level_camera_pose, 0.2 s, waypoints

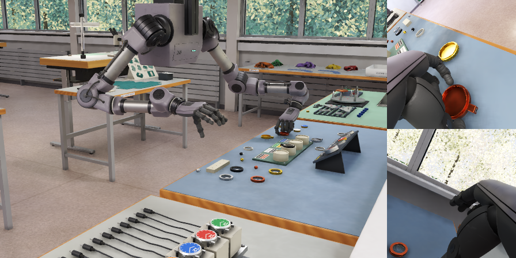R 69 373 1499, 59 78 -18, 61 -59 -53, 96, tips 15 -12 123, 26 105 124, 5 106 125, -16 106 122, -40 102 103. L 462 559 2117, 0 100 0, 72 0 69, 35, tips 15 -12 113, 24 -81 114, 5 -44 74, -11 -40 66, -27 -37 59. Base. Camera 563, 0 24 97, 100 -1 0
R517593625559578482561441447096t500500500i500500500m500500500r500500500l500500500 L616640779500600500572500569035t500500500i500500500m500500500r500500500l500500500 B500500500

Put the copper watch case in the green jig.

L616640779500600500572500569031t500496496i500503497l500500499
